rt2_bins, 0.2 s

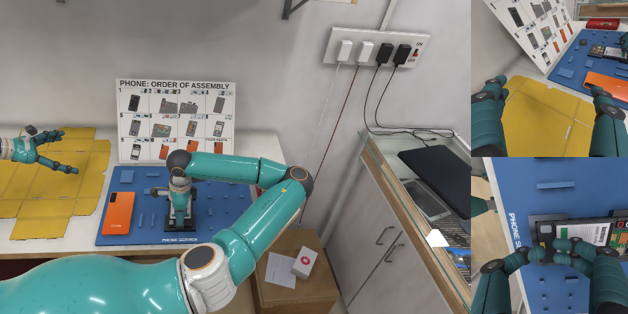R 388 -204 33, 1 0 -100, 100 -9 1, 10, tips 0 -14 129, 12 13 130, -12 13 130. L 580 127 155, 43 -75 -50, -90 -40 -18, 126, tips 0 75 145, 12 -74 147, -12 -74 147. Base. Camera -247 -166 849, 73 -21 -65, -19 -98 11

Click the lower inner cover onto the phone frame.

0 128 128 123 128 128 128 235 128 128 128 128 128 128 128 128 128 128 128 128 128 128 128 0 128 128 128 128 128 128 128 128 128 128 128 128
